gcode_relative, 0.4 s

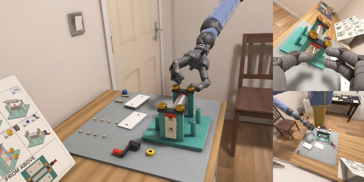R 650 -155 124, 46 79 -41, 84 -22 50, 28, tips 0 -26 158, 15 25 161, -15 24 160. Camera 778 611 429, 6 -92 -38, -100 -4 -8

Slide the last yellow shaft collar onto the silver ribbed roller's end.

G91 G1 X28.2 Y47.6 Z61.0 A-21.9 B-6.9 C13.1 S27.8
